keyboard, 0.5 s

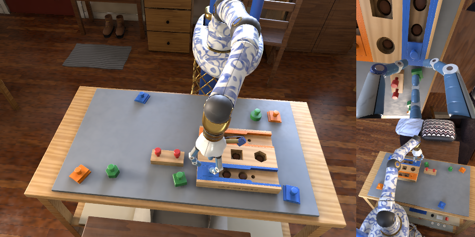R 100 731 440, -2 100 -3, -47 -4 -88, 37, tips 0 -27 147, 23 13 147, -23 13 146. Base. Camera 843, 0 76 65, 100 -1 0

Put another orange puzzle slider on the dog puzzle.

> a8 r5 s2 q8 j1
